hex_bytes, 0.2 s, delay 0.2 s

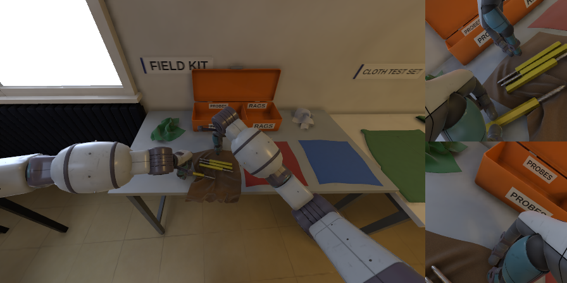R 27 603 537, 0 97 -24, 0 24 97, 5, tips 21 45 153, 30 71 155, 6 71 155. L -123 620 414, 0 100 -1, -22 -1 -98, 1, tips 25 -42 133, 27 -70 136, 8 -55 79. Base. Head 0 45. Camera 1446, 0 71 71, 100 0 0

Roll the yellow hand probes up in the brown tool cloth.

800800800800800800F168008008008008008008008008008417FE80A800800800FFF800800800800800800800800800800800800800800
